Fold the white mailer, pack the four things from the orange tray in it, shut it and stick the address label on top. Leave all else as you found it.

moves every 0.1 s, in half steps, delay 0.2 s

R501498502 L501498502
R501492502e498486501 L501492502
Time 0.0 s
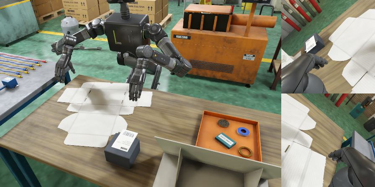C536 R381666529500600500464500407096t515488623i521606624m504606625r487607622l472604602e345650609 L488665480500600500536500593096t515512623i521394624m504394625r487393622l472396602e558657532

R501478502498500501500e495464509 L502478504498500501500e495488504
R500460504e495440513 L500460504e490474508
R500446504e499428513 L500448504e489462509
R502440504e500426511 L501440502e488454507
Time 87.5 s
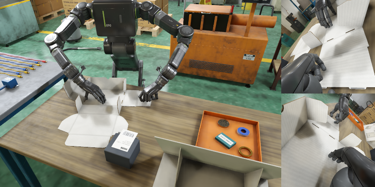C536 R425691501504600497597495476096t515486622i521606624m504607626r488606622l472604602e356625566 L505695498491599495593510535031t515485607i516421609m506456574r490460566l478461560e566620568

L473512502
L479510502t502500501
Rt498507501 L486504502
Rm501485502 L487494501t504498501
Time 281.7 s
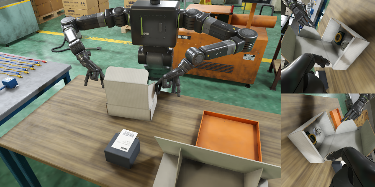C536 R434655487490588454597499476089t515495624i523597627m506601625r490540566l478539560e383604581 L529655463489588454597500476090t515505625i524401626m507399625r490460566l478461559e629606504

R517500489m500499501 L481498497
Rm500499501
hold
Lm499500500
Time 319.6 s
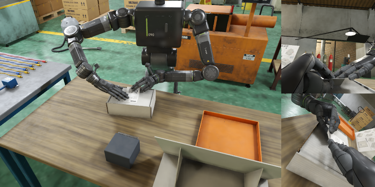C536 R453681487514599496595485474030t556604574i527642598m504655600r482645597l460623585e394612559 L485668494418536455492570571000t515460624i523450625m507447625r490457556l478458551e600662523

Ri500500499
Ri500497503m500496505
Ri500499500m500495505
Ri500496503m501494506r500498503 Lt504485495i497510495m499505498
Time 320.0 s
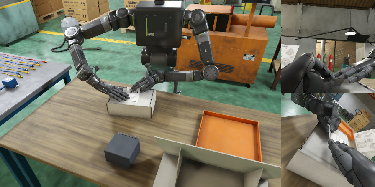C536 R454683487518598494595481474032t556604574i527645596m504657598r482647595l460623585e394613560 L485669494418536455492570571000t515460624i523451625m507447625r490457556l478458551e600662523

Ri500499499r500497503 Lt502493498i499505498m499503499
Ri500496502m501496505r500498502 Lt500500499i501500500m500501500
R501514502i500499498m500496505r500499501 Lt500501500i500499500m500499500
Rm500495506r500497503 Lt500501500i500498500m501498500
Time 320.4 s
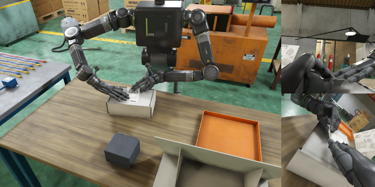C536 R454683487518598494595481474031t556604574i527644596m504656598r482646596l460623585e394613560 L485668494418536455492570571000t515460624i524450625m507447625r490457556l478458551e600662523

Ri500497501r500496505 Lt501502500i499497500m500497500
Ri500499500r500495505 Lt501503500i500497500m500497500
Ri500499501m500494508r500495506 Lt501510500i500489500m500491500r500502504l500500502
Rm500493508r500494506 Lt502517500i500485501m500487500l500501503
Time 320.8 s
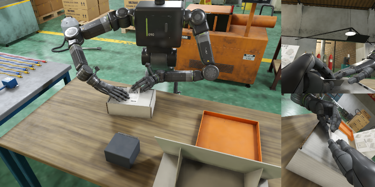C536 R454683487518598494595481474032t556604574i527644593m504657597r482647595l460623585e394613560 L485668494418536455492570571002t514463624i523447625m507444625r490457556l478458551e600662523

Ri500499502m500492510r500495506 Lt502522500i500483501m500485500r500502507l501502506
Ri500499503m500490511r500494506 Lt504519499i500489500
L500502504500500500500t504518500m499495500r500501504l500500503
Ri500498503m500489512r500494507 Lt503518500r500500502l500500502
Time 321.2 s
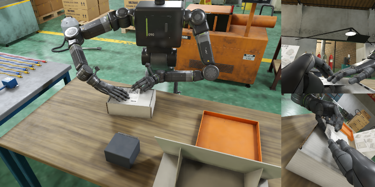C536 R454683487518598494595481474032t556604574i527644593m504657598r482646595l460623585e394613560 L485668493418535455492571570028t514474623i523431626m507430625r490459562l479460556e600662523

Ri500498503 Lt502516500i500499500r500500502l500500502
Ri500498503m499489512r500494507 Lt502516501r500500502
Ri500498503m499488513 L500508506t501516501
Ri500498504m499488513 L500506504t501517501l500501501
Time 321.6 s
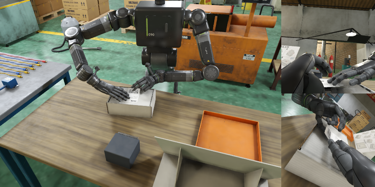C536 R454683487518598493595481474031t556604574i527644595m505655599r483645597l460623585e394613560 L485667493418535454491571570036t516479623i524428625m506427625r490460565l479460559e600662523

Rm499488513
L500504504
Ri500499501m499487513r499495505 L503504507t498513501
L505504511t496511501
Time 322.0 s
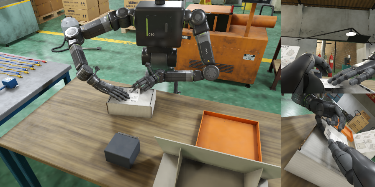C536 R454682487519598493595480474031t556604574i527644597m505655601r483644598l460623585e394614560 L485667494418535455492571570041t519483624i524428625m506427625r490460566l478461560e600662523

Ri500498502 L507504517
Ri500499501m499487512 L508502519t494508500
Rr500496504 L508496519t494506500
L507488517t494505500
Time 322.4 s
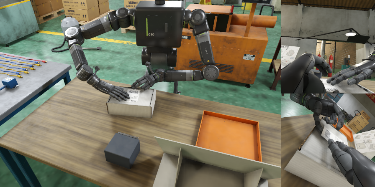C536 R454682487519598493595480474030t556604574i527644597m505654601r482644598l460623585e394614560 L486667497418535455492571570044t519486625i524428625m506427625r490460566l478461560e600663525

Rm499487513 L516478508t495502500
Ri501498502 L536464498t498498500
Rm499486514 L549456489t501491500
L555452486t503490500e552470485
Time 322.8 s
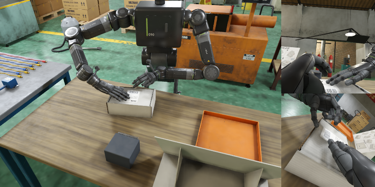C536 R454682487518598493595480475031t556604574i526644596m504655600r482644598l460623585e394614560 L488663500418535455492571570048t512490625i524428625m506427625r490460566l478461560e604662525

L541462490t503492499
Rm499485514 L519480494
Rr501496505 L505496496
hold
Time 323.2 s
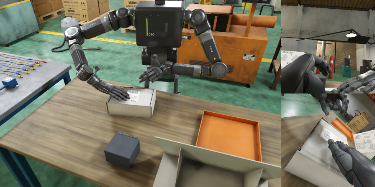C536 R454682487518598493595480474030t556604574i527643597m504654601r482644598l460623585e394613560 L497655498418536455492571570037t515480624i524428625m506427625r490460566l478461560e612658523

Rm499485514r500497504
hold
Rr500497503
Rm499485515r500496504 L500502496
hold
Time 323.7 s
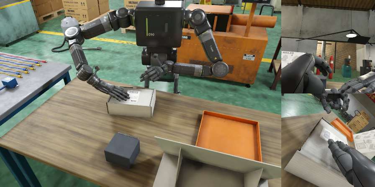C536 R454682487519598493595480474030t556604574i527643597m505654601r482644598l460623585e394613560 L498654498418535455492571570037t515479624i524428625m506427625r490460566l478461560e612658523

Rr500497503
Rr500498503
Rm498485514
R497514503r500498502 L503496497
R497506503r501494506 L521476489
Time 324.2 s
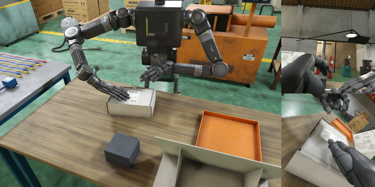C536 R454682487519598493595480474030t556604574i527643597m505654601r482645598l460623585e394613560 L497655498418535455492571570037t515479624i524428625m506427625r490460566l478461560e612658523

R497494503m499485514r501494506 L542456481
R498484512506498510500m499485513r501500500 L553446476
R498482527i499501499r501502497 L553444476
R503486549m501489509r500504494 L552444479
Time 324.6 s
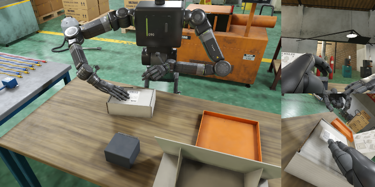C536 R455680488517598494595482474027t556604574i527642598m503649606r482639604l460623585e394612560 L503649495418535455492571570037t515479624i524428625m506427625r490460566l478461560e620653522

R509494565m502491507r499505494 L549446482
R510506563m503495504 L532466489
R509516548m504498501
R505524528m504499500
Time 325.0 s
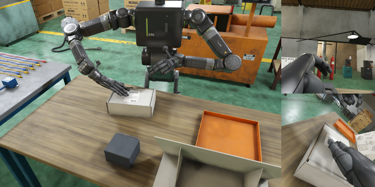C536 R455678498515599495595484474023t556604574i526643597m501641613r483641602l460623585e391609568 L514638491418536455492571570037t515479624i524428625m506427625r490460566l478461560e629644521

R502530514m505499501
R501530508m506499502
R503530507m506497503
R502524506m507496505r500502497
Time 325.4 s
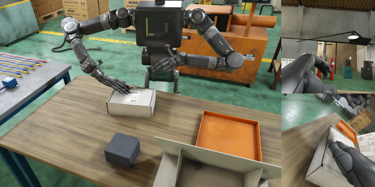C536 R456681502517598494595483474028t556604574i526643597m501650604r483642601l460623585e391609571 L514637491418535455492571570037t515479624i524428625m506427625r490460566l478461560e629644521

Rm507495506r500501497
R504516505506496510500m507494507r500501498
hold
Rm506493508r499500498
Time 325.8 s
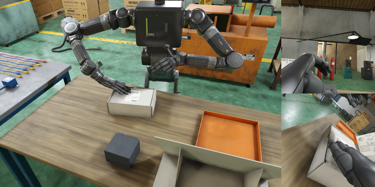C536 R456683502518598494595481474031t556604574i527644597m504655600r483645597l460623585e391610571 L514637491418535455492571570037t515479624i524428625m506427625r490460566l478461560e629644521

Rr499500498
Rm506492509r499496502
Ri501499501m505492509r499500498
Rm505491510r499498499 L503500497
Rm505490510r499501497
Rm504490511r499503495 L504498498
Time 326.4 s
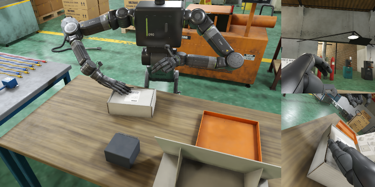C536 R456683502518598494595481474031t556604574i527644596m505656599r482646595l460623585e391610571 L514637491418535455492571570037t515479624i524428625m506427625r490460566l478461560e629644521

Rm504489511r500500501 L504498498
Rm504489512r500501500
Rm504488512
R500488504i500498502m504488513r501499503e498486494
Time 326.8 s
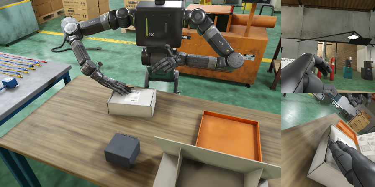C536 R456683502518598494595481474031t556604574i527644596m505656599r482647593l460623585e391610571 L514637491418535455492571570037t515479624i524428625m506427625r490460566l478461560e630644521

R493446505m504487513r501498504e493468505
R475414502i500500501m503489511
R448406500i500501499m499500500
R430412498m496508492r500499501
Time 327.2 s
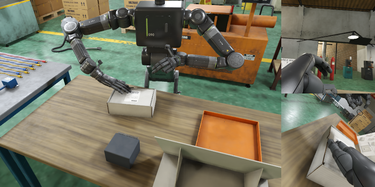C536 R455676503516599496595484474025t556604574i527642598m509645610r482646596l460623585e390605573 L514637491418535455492571570037t515479624i524428625m506427625r490460566l478461560e630644521

R423418497m496509492
R438438497i500499500m497506494
R471470499i500499500
R496492500i500503496
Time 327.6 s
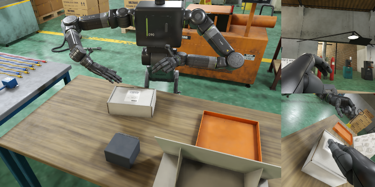C536 R440658502514599496596486475028t556604574i527641600m505653603r482645598l460623585e389599580 L514637491418535455492571570037t515479624i524428625m506427625r490460566l478461560e630644521

Rm500499500
Rm500499500
Rm500504495
hold
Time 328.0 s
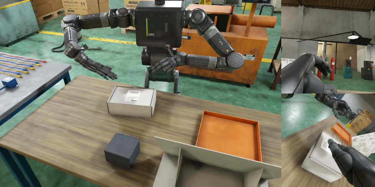C536 R438656502514599496596486475026t556604574i526640601m504649608r482645598l460623585e389599580 L514637491418535455492571570037t515479624i524428625m506427625r490460566l478461560e630644521

R503500497
hold
R501500497m500499500
hold
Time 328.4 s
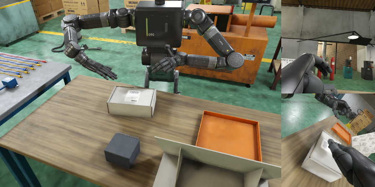C536 R438656502514599496596486475027t556604574i526640601m504651605r482645598l460623585e389599579 L514637491418535455492571570037t515479624i524428625m506427625r490460566l478461560e630644521

Rm500503496
hold
hold
hold
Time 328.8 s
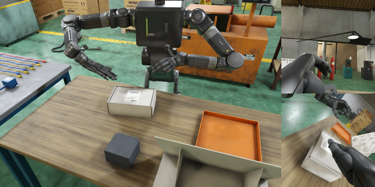C536 R438656502514599496596486475026t556604574i526640601m504649608r482645598l460623585e389599579 L514637491418535455492571570037t515479624i524428625m506427625r490460566l478461560e630644521

hold
hold
hold
hold
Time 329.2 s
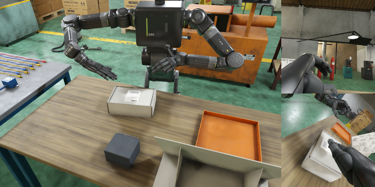C536 R438656502514599496596486475026t556604574i526640601m504650607r482645598l460623585e389599579 L514637491418535455492571570037t515479624i524428625m506427625r490460566l478461560e630644521

hold
hold
hold
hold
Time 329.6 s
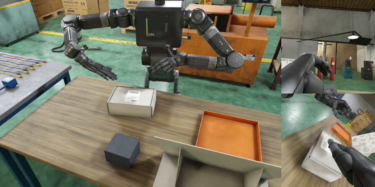C536 R438656502514599496596486475026t556604574i526640601m504650607r482645598l460623585e389599579 L514637491418535455492571570037t515479624i524428625m506427625r490460566l478461560e630644521

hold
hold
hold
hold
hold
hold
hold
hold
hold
Ri500499500
Ri500503496
hold
hold
hold
hold
hold
Ri500499500
Ri501503496
hold
hold
hold
Ri500503496
Ri500499500
Ri500503496
hold
hold
hold
Ri500499500
Ri500503496
hold
hold
hold
Ri500499500
Ri501502497
Ri501503496
hold
hold
hold
Ri500503496
hold
hold
hold
hold
hold
hold
hold
hold
hold
hold
hold
hold
hold
Rm500499500
Rm500503496
hold
hold
hold
hold
hold
hold
hold
hold
hold
hold
Ri500499500
Ri500503496
hold
hold
hold
hold
hold
Ri500499500
Ri501503496
hold
hold
hold
Ri500503496
Ri500499500
Ri500503496
hold
hold
hold
Ri500499500
Ri500503496
hold
hold
hold
Ri500499500
Ri501502497
Ri501503496
hold
hold
hold
hold
Ri500503496
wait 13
Rm500499500
Rm500503496
hold
hold
hold
hold
hold
Ri500499500
Ri500503496
hold
hold
hold
hold
hold
Ri500499500
Ri501503496
hold
hold
hold
hold
Ri500499500
Ri500503496
hold
hold
hold
Ri500499500
Ri500503496
hold
hold
hold
Ri500499500
done
